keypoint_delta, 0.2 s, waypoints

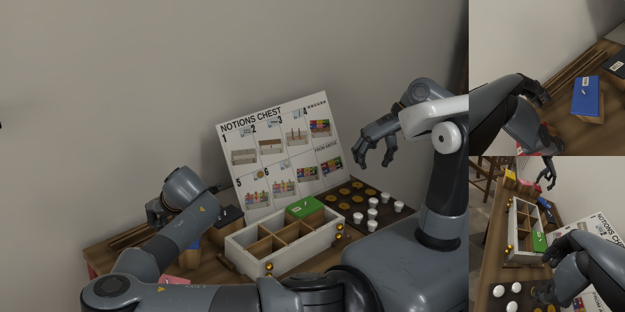R 370 728 1224, -2 100 -1, -100 -2 -7, 43, tips 17 17 124, 26 77 125, 6 77 124, -13 40 67. L -156 794 1009, 0 100 0, 61 1 -79, 66, tips 17 -5 124, 27 -88 124, 6 -88 124, -13 -40 66. Base. Camera 936, 0 50 87, 100 0 0

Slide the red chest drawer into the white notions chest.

R499499498498500503507502504t500499500i500500500m500499500r500500499 L457501476495501503501500495t500500500i500500500m500500500r500500500 B500500501
